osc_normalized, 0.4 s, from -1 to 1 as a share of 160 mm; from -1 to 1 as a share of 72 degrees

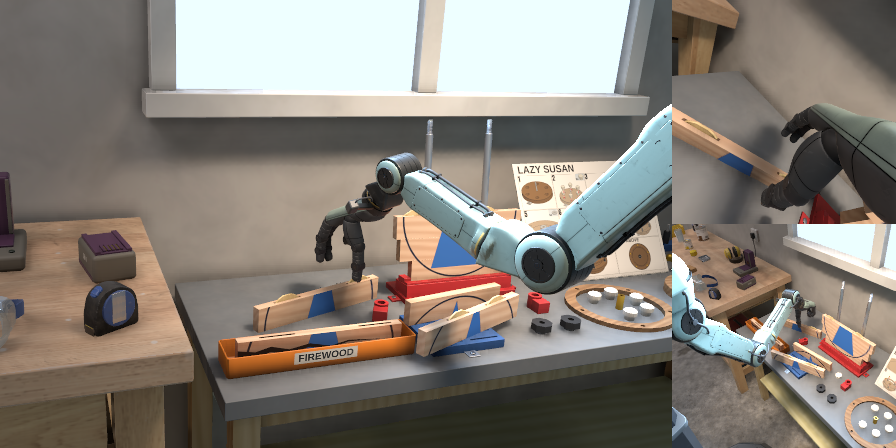R 777 59 98, 4 0 -100, 100 -5 4, 94, tips 20 2 149, 31 115 150, 8 115 150, -13 49 80. Base. Camera -282 992 638, 72 -62 -31, -64 -77 6

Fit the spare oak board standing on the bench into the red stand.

[-0.009, 0.234, -0.020, 0.000, 0.031, 0.038, -0.07, 0.003, 0.088, 0.001, -0.001, -0.092, 0.002, 0.000, -0.086, 0.000, 0.000, 0.000, 0.000, 0.000, 0.000, 0.000]
